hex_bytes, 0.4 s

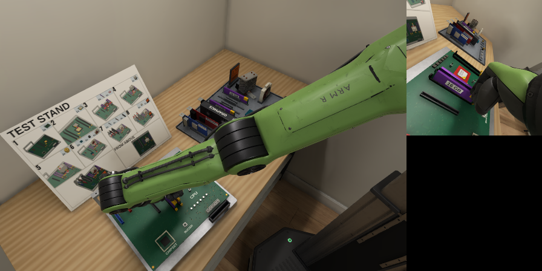R -104 655 294, 9 100 -3, 72 -4 69, 0, tips 21 44 80, 17 52 126, 7 43 74, -10 40 67. Base. Camera 730, 0 78 63, 100 0 0

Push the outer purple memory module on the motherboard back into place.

7F77987F98397FD875FFF8008008008087EE7FD800800800800800800800800800
